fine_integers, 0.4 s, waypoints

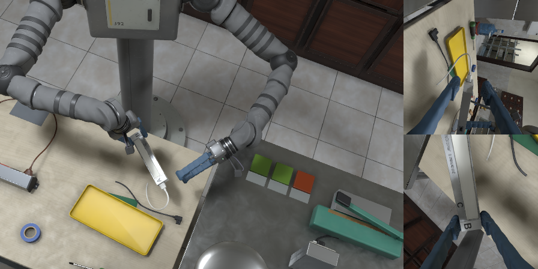R 471 17 139, -17 30 -94, 45 -82 -34, 39. L 619 175 154, 45 -82 -35, 17 -31 94, 44. Camera 1178 53 1616, -44 11 -89, 4 99 11
47123,1743,13869,-27140,-6926,1253,3905,61850,17479,15376,18802,4820,3365,4361

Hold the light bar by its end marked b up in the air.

47089,1746,16538,-27133,-6933,1210,2940,63968,13609,16288,18621,4898,3210,4361
